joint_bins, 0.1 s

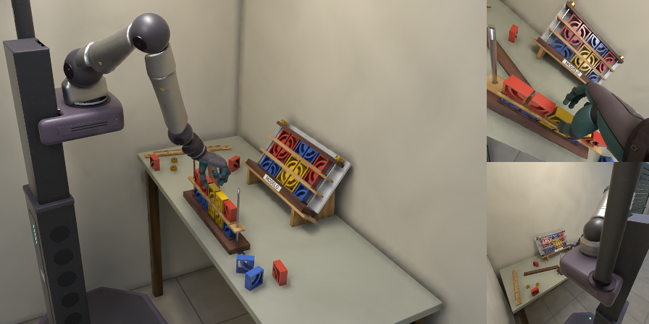R joints 74 64 25 120 -24 -24 -37, 377 -236 149, 1 -2 -100, 99 -11 2, 35, tips 15 22 124, 24 72 125, 6 72 125, -10 40 65, -22 39 59. Torso joints 888. Base. Camera -373 -1467 960, 51 73 -45, 83 -56 4

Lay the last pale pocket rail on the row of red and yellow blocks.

128 128 128 128 128 128 128 94 128 128 128 128 128 128 128 128 128 128 128 128 128 128 128 128 128 128 128
